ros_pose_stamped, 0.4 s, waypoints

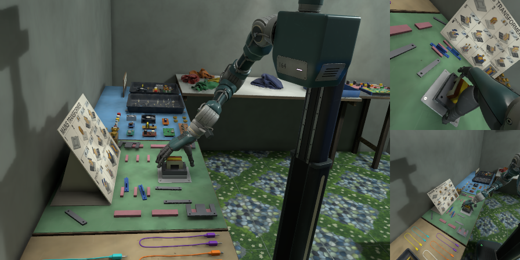R 360 -242 48, -1 -4 -100, 97 -25 0, 96, tips 12 -11 123, 23 123 115, 4 117 124, -15 125 114, -30 110 98. Base. Camera 897 803 644, -47 -81 -35, -88 48 7
pose: {position: {x: 0.3598, y: -0.2415, z: 0.0480}, orientation: {x: 0.790, y: 0.613, z: -0.018, w: 0.013}}
gripper: {position: 0.0960}
thumb: {thumb_x: 0.0124, thumb_y: -0.0113, thumb_z: 0.1231}
index: {index_x: 0.0231, index_y: 0.1233, index_z: 0.1151}
middle: {middle_x: 0.0037, middle_y: 0.1168, middle_z: 0.1239}
ring: {ring_x: -0.0145, ring_y: 0.1247, ring_z: 0.1142}
little: {little_x: -0.0304, little_y: 0.1101, little_z: 0.0985}
base: {forward: 0.0000, left: 0.0000, turn_left: 0.000}

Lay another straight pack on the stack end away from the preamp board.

pose: {position: {x: 0.3658, y: -0.2270, z: 0.0975}, orientation: {x: 0.787, y: 0.616, z: -0.016, w: 0.013}}
thumb: {thumb_x: 0.0124, thumb_y: -0.0121, thumb_z: 0.1231}
middle: {middle_x: 0.0037, middle_y: 0.1170, middle_z: 0.1238}
ring: {ring_x: -0.0144, ring_y: 0.1240, ring_z: 0.1144}
little: {little_x: -0.0302, little_y: 0.1100, little_z: 0.0986}
